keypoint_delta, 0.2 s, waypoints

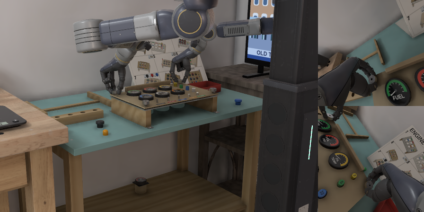R 94 410 1845, 0 100 0, -92 0 40, 17, tips 15 31 124, 24 63 126, 6 62 125, -10 41 57, -21 41 52. L -162 411 1653, 0 100 0, 74 0 -67, 17, tips 16 -30 124, 24 -61 126, 6 -62 126, -10 -41 57, -21 -41 52. Base. Camera 500, 0 27 96, 100 -1 0

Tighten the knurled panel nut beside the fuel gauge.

R500500500483499499517499499t503517495i498490497m500491496r499501499l500501499 L499500500484499506516499495t500482494i498510497m499509496r500500500l501500500
